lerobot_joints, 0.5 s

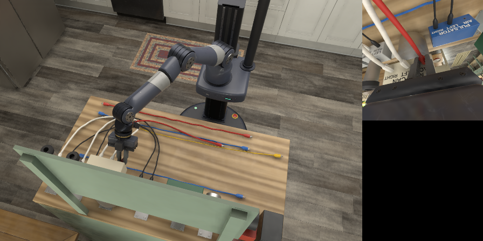R joints 26 61 31 15 60 -31, 746 -283 180, 52 0 -86, -1 100 0, 16. Torso joints 578. Base. Camera 1177 99 1288, -52 -15 -84, -26 97 -1
{"j1.pos": 26.4, "j2.pos": 61.2, "j3.pos": 31.1, "j4.pos": 15.5, "j5.pos": 60.5, "j6.pos": -31.2, "grip.pos": 14, "t1.pos": 577.6, "forward.pos": 0.0, "left.pos": 0.0, "turn_left.pos": 0.0}

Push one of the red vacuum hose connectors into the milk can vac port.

{"j1.pos": 26.6, "j2.pos": 59.9, "j3.pos": 34.0, "j4.pos": 16.6, "j5.pos": 57.6, "j6.pos": -32.5, "grip.pos": 0, "t1.pos": 577.6, "forward.pos": 0.4, "left.pos": 0.0, "turn_left.pos": 0.0}
